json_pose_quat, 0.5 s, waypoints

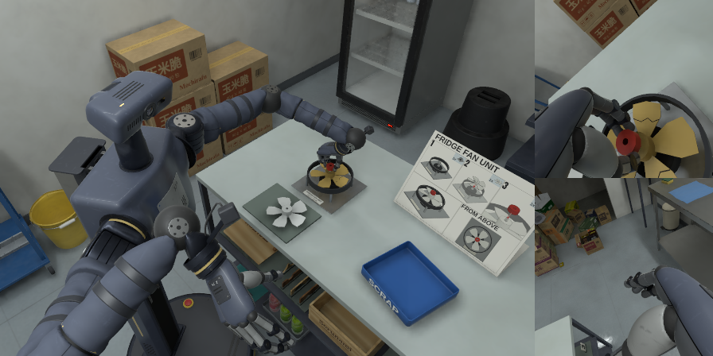R 471 -303 1319, 67 35 -66, 33 -93 -16, 96, tips 15 -12 123, 21 106 124, 4 106 125, -13 107 122, -28 104 102. L 479 520 913, 0 0 -100, 80 -60 0, 24, tips 15 -25 124, 24 -64 125, 7 -65 125, -10 -43 56, -22 -42 51. Base. Camera 551 -647 1961, -19 70 -69, 97 23 -4
{"right": {"position": [0.471, -0.303, 1.319], "rotation": [0.141, -0.903, -0.120, -0.387], "gripper": 0.096, "thumb": [0.015, -0.012, 0.123], "index": [0.021, 0.106, 0.124], "middle": [0.004, 0.106, 0.125], "ring": [-0.013, 0.107, 0.122], "little": [-0.028, 0.104, 0.102]}, "left": {"position": [0.479, 0.520, 0.913], "rotation": [0.002, 0.895, 0.447, 0.002], "gripper": 0.024, "thumb": [0.015, -0.025, 0.124], "index": [0.024, -0.064, 0.125], "middle": [0.007, -0.065, 0.125], "ring": [-0.010, -0.043, 0.056], "little": [-0.022, -0.042, 0.051]}, "base": [0.000, 0.000, 0.000]}

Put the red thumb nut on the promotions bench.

{"right": {"position": [0.470, -0.303, 1.320]}, "left": {"position": [0.491, 0.512, 0.938], "rotation": [0.003, 0.924, 0.381, 0.002], "gripper": 0.009, "thumb": [0.016, -0.041, 0.120], "index": [0.022, -0.056, 0.123], "middle": [0.006, -0.059, 0.123]}}
